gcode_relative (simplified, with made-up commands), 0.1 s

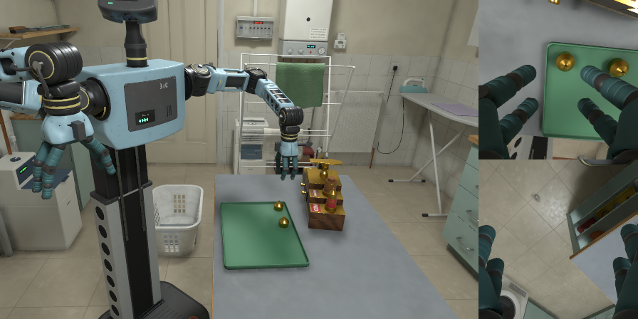R 327 -372 393, 0 0 -100, 0 100 0, 112, tips 19 -66 131, 19 66 131, -19 66 131, -19 -66 131. L 407 358 154, 0 1 -100, 73 -68 -1, 40, tips 18 28 131, 19 -28 131, -19 -28 131, -19 28 131. Base. Camera 936 -655 707, -54 74 -41, 80 60 4

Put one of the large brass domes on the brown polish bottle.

T2 G91 G1 X-0.4 Y-3.2 Z-19.4 A0.0 B0.0 C-0.6 S39.9
